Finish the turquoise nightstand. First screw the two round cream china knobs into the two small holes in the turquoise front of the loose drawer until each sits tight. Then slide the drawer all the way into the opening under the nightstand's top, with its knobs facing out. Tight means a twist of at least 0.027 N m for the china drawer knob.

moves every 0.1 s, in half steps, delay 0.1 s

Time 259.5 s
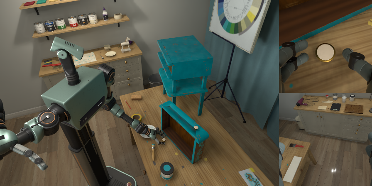C538 R409615308550550429417504444126t500425646i512574647m488574647e331648339 L523822493577564496495500400054t500536646i512465647m488465647e420739524

Lm500505500
Lt500495500i500505500m500505500
Lt500494500i500506500m500505500
Lt500494500i500506500m500505500
Lt500494500i500506500m500505500
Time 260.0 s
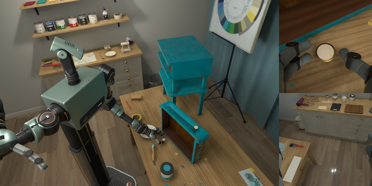C538 R409615308550550429417504444126t500425646i512574647m488574647e331648339 L523822493577564496495500400041t500529646i512471647m488471647e420739524

Lt500494500i500506500m500505500
Lt500494500i500506500m500505500
Lt500494500i500506500m500505500
Lt500494500i500506500m500505500
Lt500500499i500501499m500505500
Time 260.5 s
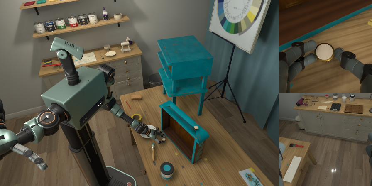C538 R409615308550550429417504444126t500425646i512574647m488574647e331648339 L523822493577564496495500400026t500521646i512478647m488478647e420739524

Lm500505500
L500500502t500500499m500505500
Lm500505500
Lm500505500
Lm500505500
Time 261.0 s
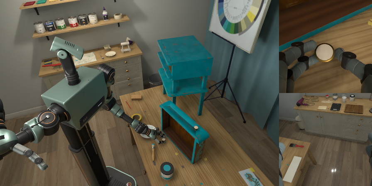C538 R409615308550550429417504444126t500425646i512574647m488574647e331648339 L523823493577564496495500400024t500522646i512478647m488485647e420739524

Lm500506500
Lt500499500m500506500
Lm500502499
Lt500494498i500503499m500504497
Lt500491497i500505499m500506497
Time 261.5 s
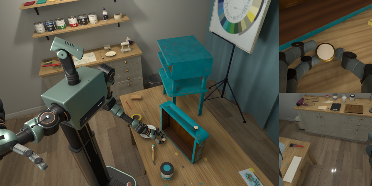C538 R409615308550550429417504444126t500425646i512574647m488574647e331648339 L523822493577564496495500400023t500523646i512478646m488488648e420739524

Lt500490496i500506498m500507497
Lt500491497
Li500506498
Lt500495499i500504499m500505498
hold
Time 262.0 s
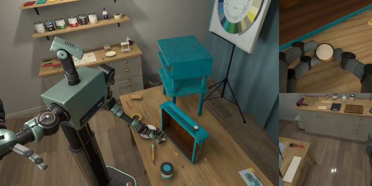C538 R409615308550550429417504444126t500425646i512574647m488574647e331648339 L523822493577564496495500400020t500521645i512479646m488488647e420739524

hold
L500476502
L498450502
L490438498498498498500
L483432495495494493500
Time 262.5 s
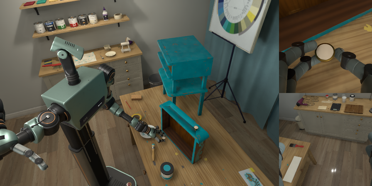C538 R409615308550550429417504444126t500425646i512574647m488574647e331648339 L523816493577564496495500400021t500522645i512479646m488488647e418738526

L481418494494492491500
L482402497494490489500
L488396500494490487500t500493498i500505499
L493396505494490487500t500492498m500506498
L497394507494490487500t500491497i500506498
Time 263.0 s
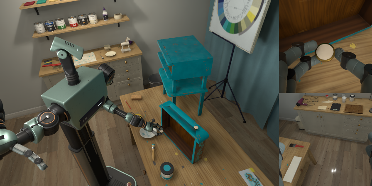C538 R409615308550550429417504444126t500425646i512574647m488574647e331648339 L519792492582557499503495400020t500521645i512479646m488488647e406734529

L498396508496490489500m500507498
L500394508496490489500
L502394509494492489500t500493498i500505499m500506498
L506396511494492491500t500495498m500505498
L514396513494490491500
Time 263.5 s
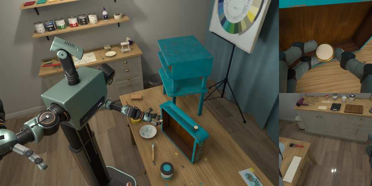C538 R409615308550550429417504444126t500425646i512574647m488574647e331648339 L519764494587549504510489401020t500521645i512479646m488488647e399731530

L526402515496488491500
L541404520498488491500t500494498
L555422531500486498500
L569438544503482507500
L569460556507478518500
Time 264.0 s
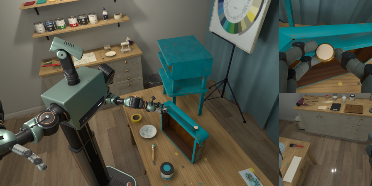C538 R408615308550550429417504444126t500425646i512574647m488574647e331648339 L528740499588545513521487403020t500521645i512479646m488488647e412734537

L565474565508476524500t500493498m500505498
L556478568509476528500t500492498i500506498m500506498
L544480566509478526500
L532478555506480522500
L521482541503486517500
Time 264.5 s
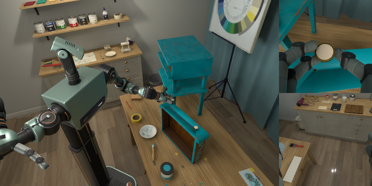C538 R410615308550550429417504444126t500425646i512574647m488574647e331648339 L543734516573560533541500409020t500521645i512479646m488488647e451724555

L508488522502492511500t500493498i500505498
Lt500494499i500504499m500504499
hold
Lt500494498
Lm500505498
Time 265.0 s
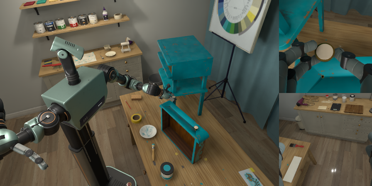C538 R409615308550550429417504444126t500425646i512574647m488574647e331648339 L545733520567565537546504411020t500521646i512479646m488488647e460719558

hold
hold
L497498504
hold
hold
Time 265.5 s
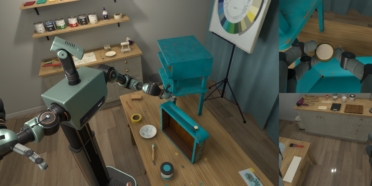C538 R409615308550550429417504444126t500425646i512574647m488574647e331648339 L545733520567564537546504411020t500521645i512479646m488488647e460719558

hold
L492504498
L486512497
L481518494502500498500
L479522494
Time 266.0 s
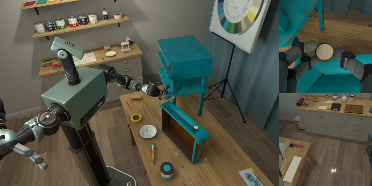C538 R409615308550550429417504444126t500425646i512574647m488574647e331648339 L544734520567564537546504411020t500521645i512479646m488488647e458720558

L479522494502500500500
L479522494502500500500
L481524494
L483524495502500500500
L490520498
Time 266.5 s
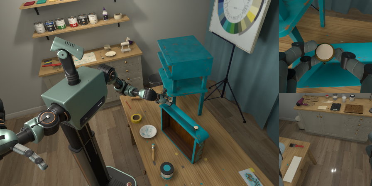C538 R409615308550550429417504444126t500425646i512574647m488574647e331648339 L539741517567564538546505411020t500521645i512479646m488488647e449728551

L496516499
L498508502
hold
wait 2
L499502504
L501506504
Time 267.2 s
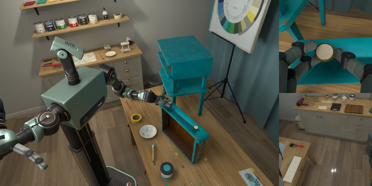C538 R409615308550550429417504444126t500425646i512574647m488574647e331648339 L538744517567564539546506411020t500521645i512479646m488488647e445730548

L501508504
L499508504
L497508504
L498508502
L498506502
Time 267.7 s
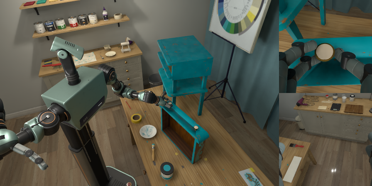C538 R409615308550550429417504444126t500425646i512574647m488574647e331648339 L538746518567564539546506411020t500521645i512479646m488488647e445730549

L498498502
Li500506498
L500498502
hold
hold
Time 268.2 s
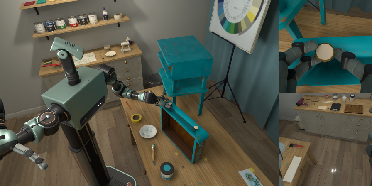C538 R409615308550550429417504444126t500425646i512574647m488574647e331648339 L538746518567564539546506411020t500521645i512479646m488488647e444730548

hold
hold
L497498504i500505499m500504499
L497498506
hold
Lt500493498
Lt500492497i500506498m500505498
Lt500491497
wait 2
L498498502t500495499i500503499m500502499
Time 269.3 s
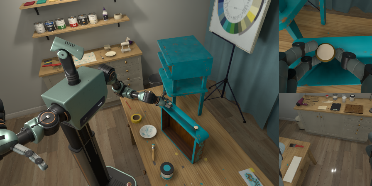C538 R409615308550550429417504444126t500425646i512574647m488574647e331648339 L538746518567564539545506411020t500522645i512480646m488489647e444730549

L500498500t500501500i500500501m500500501
Lt500502500i500499500m500499500
Lt500503500i500498500m500497500
Lt500504500i500496500m500496500
Lt500507500i500491500m500487500
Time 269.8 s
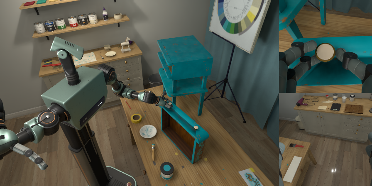C538 R409615308550550429417504444126t500425646i512574647m488574647e331648339 L538746518567564539546506411025t500525646i512478646m488487647e444730549

Lt500513500i500485500m500478499
L498500502t500509500i500490500m500480499
Lm500488500
Lm500495500
Li500499500
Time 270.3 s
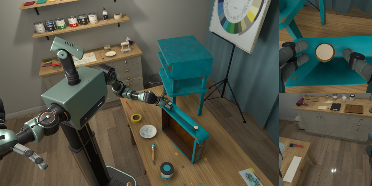C538 R409615308550550429417504444126t500425646i512574647m488574647e331648339 L538746517567564539546506411054t500536646i512465646m488465647e444730549

hold
L500494502
L500470502
L500444502
L505438505499500506500
L513450507497498514500
